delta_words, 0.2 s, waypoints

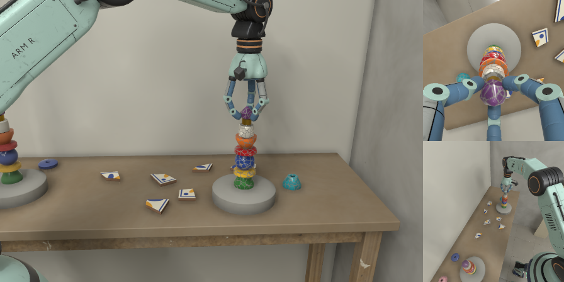R 89 274 881, 1 100 -1, -67 1 74, 29, tips 0 -22 147, 19 10 146, -20 12 146. Base. Camera 514, 0 37 93, 100 -1 0

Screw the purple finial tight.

R right 0 cw 26 close 15t500512495i488495495m511490494 B500500500
